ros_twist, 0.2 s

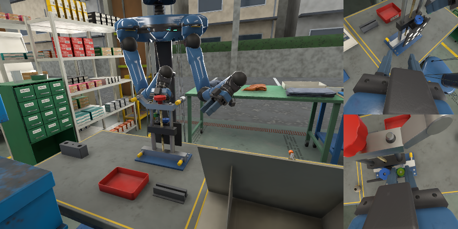R 548 12 958, 57 -20 -79, -33 -94 0, 23. L 557 255 961, 30 -73 -62, -93 -36 -3, 44. Base. Camera 1414 147 1231, -95 -6 -31, -5 100 -4

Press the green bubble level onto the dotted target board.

right_twist: {linear: {x: 0.001, y: 0.017, z: -0.013}, angular: {x: 0.00, y: 0.00, z: 0.00}}
right_gripper: {position: 0.000}
left_twist: {linear: {x: 0.000, y: 0.000, z: 0.000}, angular: {x: 0.00, y: 0.00, z: 0.00}}
left_gripper: {position: 0.044}
cmd_vel: {linear: {x: 0.000, y: 0.000}, angular: {z: 0.00}}
